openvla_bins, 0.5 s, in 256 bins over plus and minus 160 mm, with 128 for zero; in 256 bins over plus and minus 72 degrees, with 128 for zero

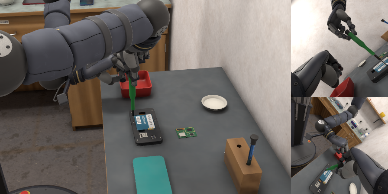R -31 -45 910, 6 80 59, -38 -53 76, 3, tips 16 34 124, 16 59 125, 6 45 63, -10 43 56, -22 42 50. L -31 -58 1036, 85 30 43, -50 68 53, 0, tips 21 -44 80, 18 -48 125, 6 -43 74, -10 -40 67, -22 -39 60. Base. Camera 1489, -1 -83 -56

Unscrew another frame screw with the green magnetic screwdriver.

128 128 128 129 108 115 0 128 128 128 128 128 128 128 128 128 128 128 128 128 128 128 128 128 128 128 128 128 0 128 128 128 128 128 128 128 128 128 128 128 128 128 128 128 128 128 128
